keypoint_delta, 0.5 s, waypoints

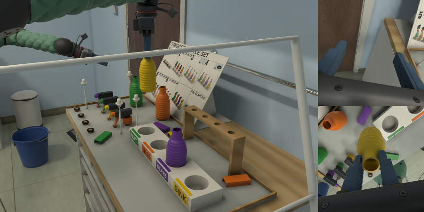R -38 201 949, 0 100 0, 1 0 -100, 26. L -280 347 1449, 89 41 22, 24 0 -97, 78. Base. Camera 498, 0 38 93, 100 0 0

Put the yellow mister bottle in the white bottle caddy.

R569498311499501475499500526 L500500500500500500500500500 B500500500
